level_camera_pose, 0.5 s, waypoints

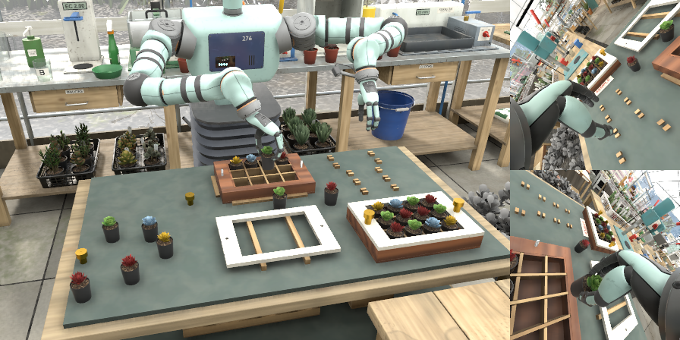R 35 559 1082, 0 100 0, 84 0 -54, 32, tips 13 14 104, 18 58 105, 3 59 105. L 313 526 1209, 0 100 1, -21 -1 98, 50, tips 13 -8 105, 18 -71 106, 3 -70 105. Base. Camera 699, 0 49 87, 100 0 0
R509640521500600500584500446032t500500500i500500500m500500500 L578632552500600501479499598050t500500500i500500500m500500500 B500500500

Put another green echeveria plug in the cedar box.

R522646541500600500584500446017t501509499i500495499m500497499 L578632552500600500479500598050
